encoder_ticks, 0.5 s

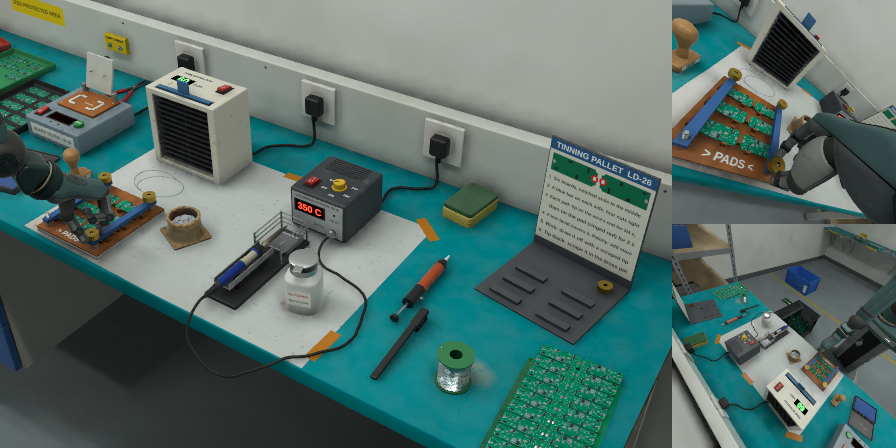R joints 1 29 135 -20 0, 508 9 49, 0 0 -100, 100 -1 0, 8, tips 9 30 125, 20 63 125, 7 45 71. Torso joints 574. Base. Camera 172 -1169 917, 47 65 -60, 81 -59 0
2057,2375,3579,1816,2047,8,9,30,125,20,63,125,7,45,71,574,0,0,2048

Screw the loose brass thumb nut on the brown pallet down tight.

2058,2375,3579,1816,2047,16,15,24,125,15,68,126,7,45,71,574,0,0,2048
